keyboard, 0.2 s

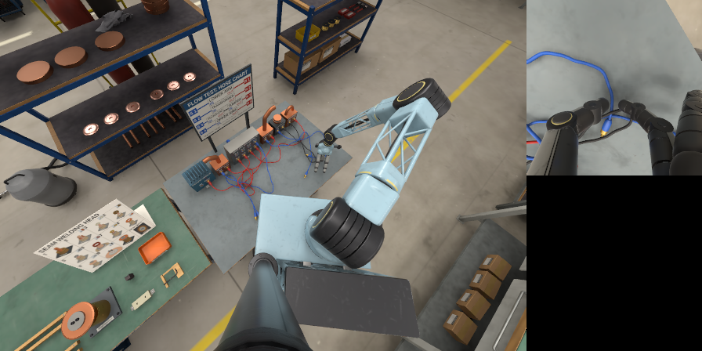R 410 1134 620, 0 100 -1, -11 -1 -99, 14, tips 0 -21 175, 30 120 161, 0 17 177, -30 124 158. Base. Head 5 68. Camera 1174, 0 92 38, 100 0 0

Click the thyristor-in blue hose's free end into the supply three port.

> a3 f10 e2 x5 thumb 0 4 -2 index 0 -1 2 middle 0 -5 -2 ring 0 -3 2
